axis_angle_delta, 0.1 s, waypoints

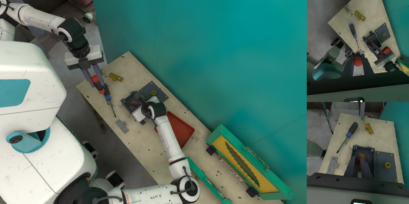R 436 8 42, 4 57 -82, 100 -7 -1, 21. L 347 124 243, -2 -26 -97, 84 -53 12, 28. Base. Camera 158 -332 1049, 33 26 -91, 69 -72 4

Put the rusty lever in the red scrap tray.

right position: 0.0 0.0 -0.6; rotation: 0.05 -0.90 -0.44 0.1
left position: 0.0 0.0 0.0; rotation: -0.18 0.38 0.91 0.5; gripper: 0.0
base: 0.1 0.0 0.0
